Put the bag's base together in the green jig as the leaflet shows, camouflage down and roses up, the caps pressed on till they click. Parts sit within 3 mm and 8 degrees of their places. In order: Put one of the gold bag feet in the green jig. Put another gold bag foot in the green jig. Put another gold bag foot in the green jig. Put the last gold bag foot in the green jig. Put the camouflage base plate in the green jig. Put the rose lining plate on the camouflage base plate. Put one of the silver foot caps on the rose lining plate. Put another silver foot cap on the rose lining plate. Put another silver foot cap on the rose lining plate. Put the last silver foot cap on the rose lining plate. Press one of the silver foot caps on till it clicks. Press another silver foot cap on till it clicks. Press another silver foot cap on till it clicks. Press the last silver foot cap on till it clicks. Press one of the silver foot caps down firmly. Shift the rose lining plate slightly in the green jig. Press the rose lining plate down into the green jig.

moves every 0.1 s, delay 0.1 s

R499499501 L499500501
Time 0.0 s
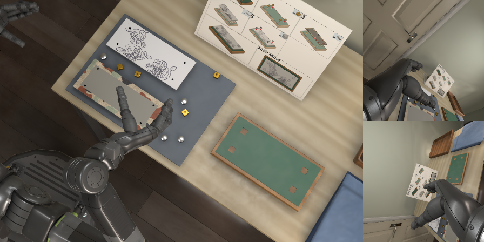C575 R488758333505515599590543489096t515488623i521606624m504606625r487607622l472604602e487793237 L401811403598503479479500402096t515512623i521394624m504394625r487393622l472396602e312876366

R498495500 L499496500e501497499
R498487499e497487494 L499487500e503489497
R498479499e494476490 L498478499e503480495
R498475499e492469487 L498475499e502476494
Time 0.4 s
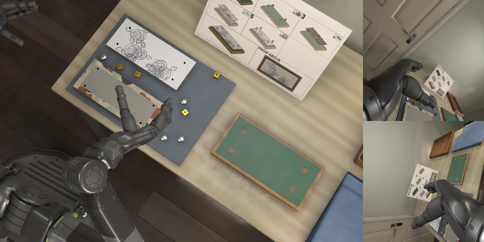C575 R488754333505515599590543489096t515488623i521606624m504606625r487607622l472604602e486790236 L401807403598503479479500402096t515512623i521394624m504394625r487393622l472396602e313874366

R498476500e491468487 L499477500500500500500e502476494
R499480502e493471489 L500482502e500479492
R500488504e494479491 L500490503e500486493
R501497504e496491495 Le501495496
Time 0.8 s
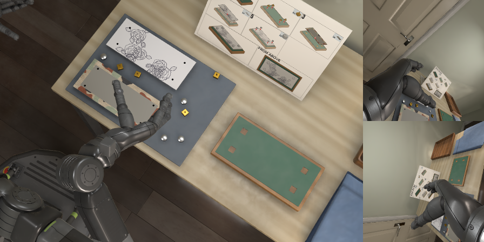C575 R488745332506515599590543489096t515488623i521606624m504606625r487607622l472604602e482776231 L401798403598503479479500402096t515512623i521394624m504394625r487393622l472396602e314864363

hold
hold
hold
L499499501
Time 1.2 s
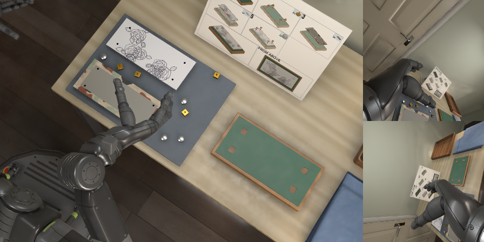C575 R488745333506515599590543489096t515488623i521606624m504606625r487607622l472604602e481774230 L401798403598503479479500402096t515512623i521394624m504394625r487393622l472396602e314863362

R498499501 B500499500
B500493499
B500485498
B500477496
B500470495
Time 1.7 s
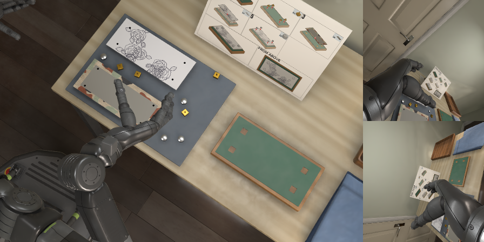C575 R490745332506515599590542488096t515488623i521606624m504606625r487607622l472604602e484774228 L403798402598503479479500402096t515512623i521394624m504394625r487393622l472396602e317863361

B500463494
B500457493
B500451492
B500447492
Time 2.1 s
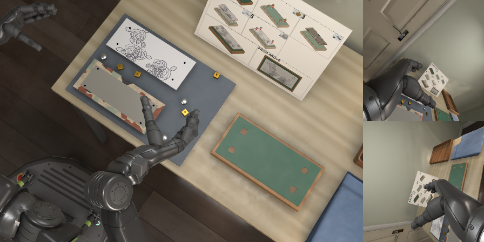C575 R505745322508515599590542487096t515488623i521606624m504606625r487607622l472604602e497774218 L420798393597503477477500403096t515512623i521394624m504394625r487393622l472396602e332863354

B500444491
B500441490
B500439490
B500438490
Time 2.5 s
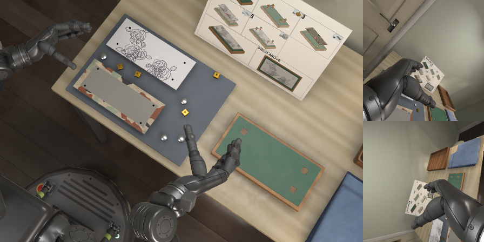C575 R528745306510515598589543484096t515488623i521606624m504606625r487607622l472604602e516774203 L444798380597503475475500403096t515512623i521394624m504394625r487393622l472396602e355863344

B500440490
B501440491
B501444491
B500449492
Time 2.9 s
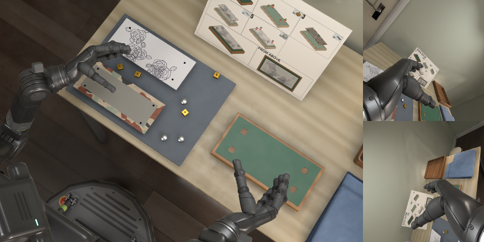C575 R552745288513515598589543481096t515488623i521606624m504606625r487607622l472604602e537774185 L471798364596503472472500404096t515512623i521394624m504394625r487393622l472396602e381863331

B500453493
B500458493
B500465494
B500472496
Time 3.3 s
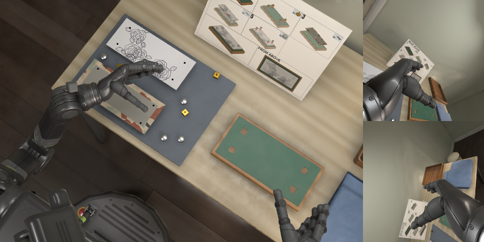C575 R571745273516515598588543479096t515488623i521606624m504606625r487607622l472604602e553773171 L491798352595503469469500405096t515512623i521394624m504394625r487393622l472396602e400863320

B500479497
B500487498
hold
hold
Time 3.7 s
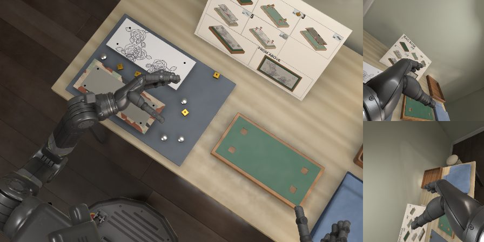C575 R579746266517515597588543479096t515488623i521606624m504606625r487607622l472604602e560773164 L501798346595503469469500405096t515512623i521394624m504394625r487393622l472396602e409863315

hold
hold
hold
hold
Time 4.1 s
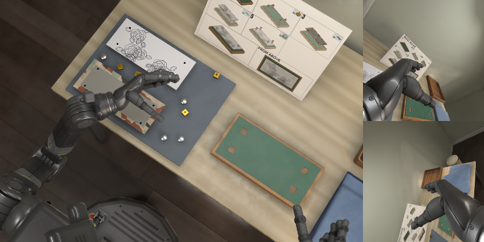C575 R578745267517515597588542478096t515488623i521606624m504606625r487607622l472604602e560773165 L500798347595503469469500405096t515512623i521394624m504394625r487393622l472396602e409863315

hold
hold
hold
hold
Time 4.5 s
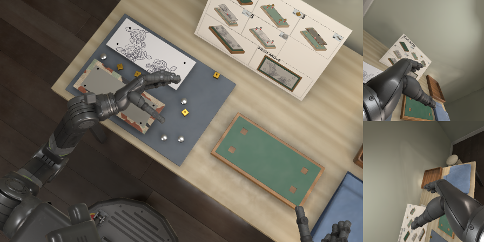C575 R579745267517515597588543479096t515488623i521606624m504606625r487607622l472604602e561774165 L500798346595503469469500405096t515512623i521394624m504394625r487393622l472396602e409863315

hold
Rm500499500
Ri498500500m500485500r500492501l500499501
Ri496500500m500453485r500462496l502480507
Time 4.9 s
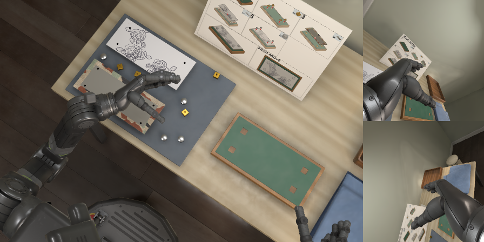C575 R579745267517515597588543479096t515488623i521606624m504606625r487607622l472604602e561774165 L500798346595503469469500405096t515512623i521394624m504394625r487393622l472396602e409863315

Ri495500500m501445465r502437471l505448498
Rm502457453r502446450l507437471
Ri498500500m502481464r502472451l505458452
Rr501495472
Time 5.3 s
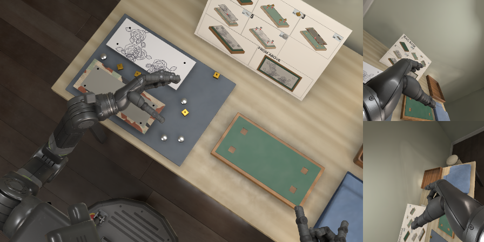C575 R579745267517515597588543478072t515488623i516604624m505546585r489541584l478543590e561774165 L500798346595503469469500405096t515512623i521394624m504394625r487393622l472396602e409863315

Rm501499494l501500484
Rm500500498r500501497l501500498
Rr500500498l500500498 Lm500501500
Li498500500m500515500r500508501l500501501
Rl500500498 Li496500500m500547485r500538496l502520507
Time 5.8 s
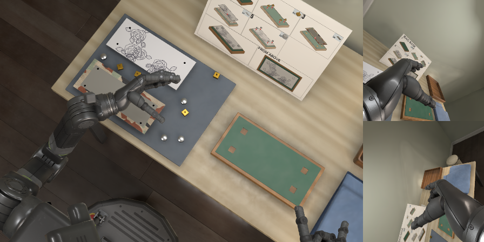C575 R579745267517515597588543478072t515488623i516605624m506544575r490540567l479539562e561774165 L500798346595503469469500405096t515512623i521394624m504394625r487393622l472396602e409863315

Li495500500m501555465r502563471l505552498
Rl501500499 Lm502543453r502555450l507563471
Li498500500m502518464r503528451l505542452
hold
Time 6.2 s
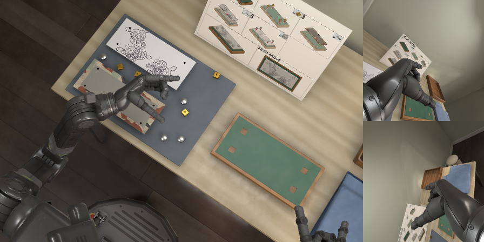C575 R579745267517515597588543478072t515488623i516605624m506544575r490540566l479539560e561774165 L500798346595503469469500405074t515512623i516395624m505451593r489455595l477447600e409863315

Lm501501494l501500484
Lr500499497l501500498
Lr500500498l500500498
L501499500501500500500l500500498
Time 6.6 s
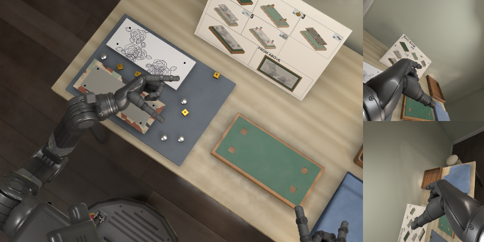C575 R579745267517515597588543479072t515488623i516605624m506544575r490540566l479539560e561774165 L500798346595503469469500405072t515512623i516395624m506456575r490460567l479461563e409863315

L503498499503500500500
L505496499505500501500l500500499
L507495498508500501500
L510494496510500502500e502494510
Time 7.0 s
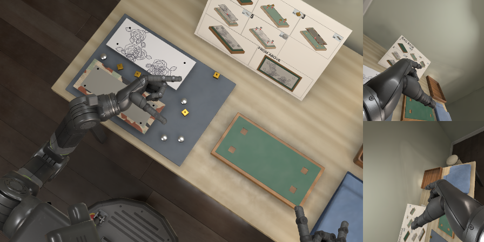C575 R579745267517515597588543478072t515488623i516605624m506544575r490540566l479539560e561774165 L502797345595506469468505405072t515512623i516395624m507456575r490460566l479461560e410862316

L512493494512500502500e502492513
L513491493515500502500e504492514
L515491491517500502500e506491514
L517490489519500502500e507489516
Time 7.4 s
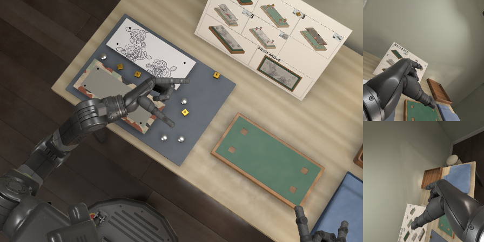C575 R579745267517515597588543478072t515488623i516605624m506544575r490540566l479539560e561774165 L508794342594515471468523408072t515512623i516395624m507456575r490460566l478461560e411859321

L519490488522500503500e507487517
L520490486525500503500e507485519
L520490484527500503500e506483520
L520491482529500503500e506482520
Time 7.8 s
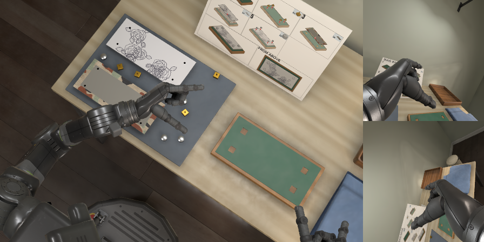C575 R579745267517515597588543478072t515488623i516605624m506544575r490540566l479539560e561774165 L516791337594528478466551421072t515512623i516395624m507456575r490460566l478461560e414854328

L520492481532499502500e506480521
L520495479534499502500e506478521
L519497478536500503500e506476521
L518498477539500503500e505473521
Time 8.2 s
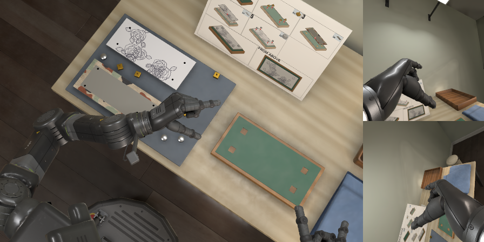C575 R579745267517515597588543478072t515488623i516605624m506544575r490540566l479539560e561774165 L525788328592538495464580453072t515512623i516395624m507456575r490460566l478461560e417845337

L517502477541500502500e504471522
L515506478543500502500e503470521
L513510478545501502500e502468520
L511514480547501502500e500465519
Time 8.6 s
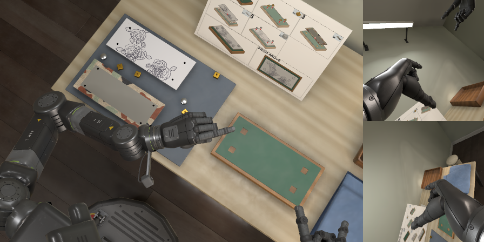C575 R579745267517515597588543478072t515488623i516605624m506544575r490540566l479539560e560774165 L533790319591537520461592508072t515512623i516395624m507456575r490460566l478461560e419833346

L509519483548501502500e499463518
L506523487549502502500e498462516
L503528491551503503500e496461515
L500530496551504503500e495459513
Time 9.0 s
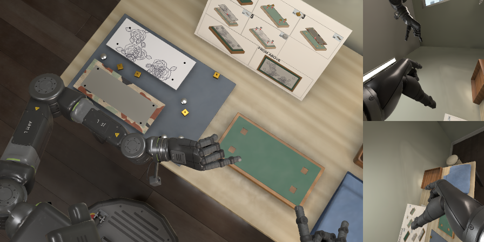C575 R579745267517515597588543478072t515488623i516605624m506544575r490540566l479539560e560773165 L536798313590517539459562567072t515512623i516395624m507456575r490460566l478461560e418818354

L499523500552504500500e497454512
L500505503548505495500e500451509
L501489502543505492500e504450505
L501483501541506491500e504448502
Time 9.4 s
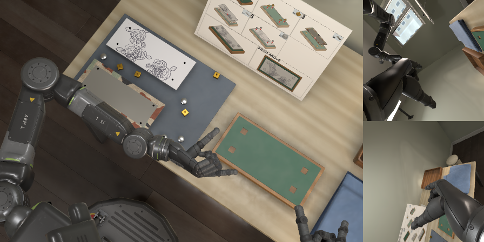C575 R579745267517515597588543478072t515488623i516605624m506544575r490540566l479539560e560774165 L537803312592485535465501594072t515512623i516395624m507456575r490460566l478461560e417801358

L499484501541506492500e502448499
L498486504541506493500e500448496
L497491504544507496500e499449494
L497503502547508504500e500452490
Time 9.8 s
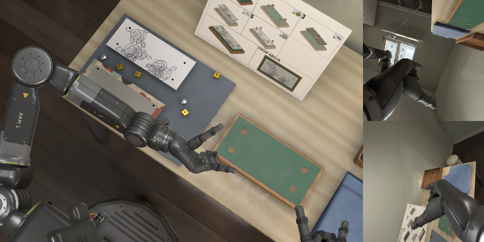C575 R579745267517515597588543479072t515488623i516605624m506544575r490540566l479539560e561774165 L537797312591460509470450581072t515512623i516395624m507456575r490460566l478461560e418779358

L497514501547507512500
L496519505544504516500
L493523514541502518500e503467487
L487529524536499521500e503477489
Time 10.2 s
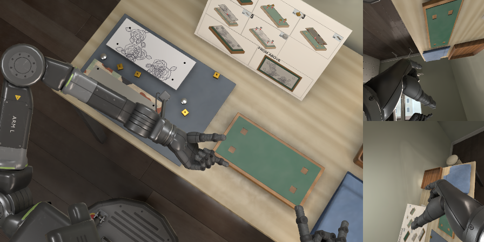C575 R579745267517515597588543478072t515488623i516605624m506544575r490540566l479539560e561774165 L535804313596481478489406533072t515512623i516395624m507456575r490460566l478461560e418760353

L479537533531496524500e502482491
L470542539528495526500e503483491
L464540541525494527500e502485492
L460533541523494527500e503487492
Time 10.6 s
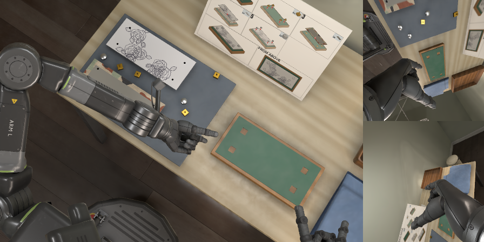C575 R579745267517515597588543478072t515488623i516605624m506544575r490540566l479539560e560773165 L526821327596524483522403488072t515512623i516394624m507456575r490460566l478461560e418752349

L457526541522494527500e503487492
L455519539520494527500e503488492
L454513536518494526500e503488492
L455507534517495524500e502490493
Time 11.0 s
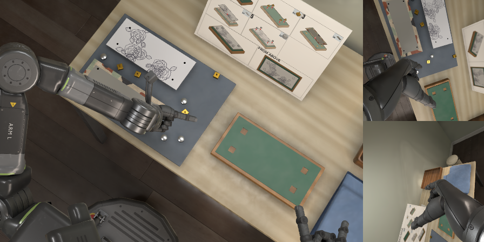C575 R579745267517515597588543478072t515488623i516605624m506544575r490540566l479539560e561774165 L507833345580560504557426464072t515512623i516394624m507456575r490460566l478461560e419747346

L455501532516495523500e502490493
L458498528514495522500e503492494
L460495524512495520500e503493494
L463493521511495519500e503493494
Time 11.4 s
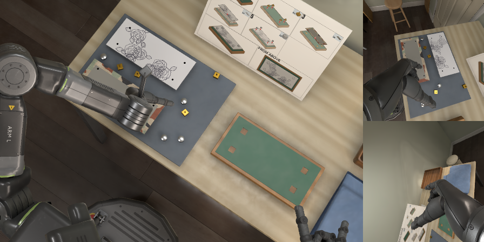C575 R579745267517515597588543478072t515488623i516605624m506544575r490540566l479539560e561774165 L488833359556579525579458455072t515512623i516394624m507456575r490460566l478461560e419742344

L466491518510495517500e503493494
L470490515508495515500e502494495
L473490512507496514500e502496496
L477490511506496512500e502496496
